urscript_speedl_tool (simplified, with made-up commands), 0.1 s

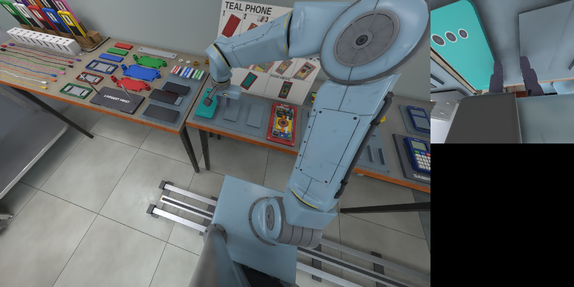R 20 454 431, 0 100 0, 95 0 -30, 27. Base. Camera 1310, 0 89 46, 100 0 0

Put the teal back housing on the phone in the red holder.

speedl(in_tool([0.001, -0.061, -0.064, -0.41, -0.01, 0.01]), a=5)
rq_move(158)
set_base([0.000, 0.000, 0.00])
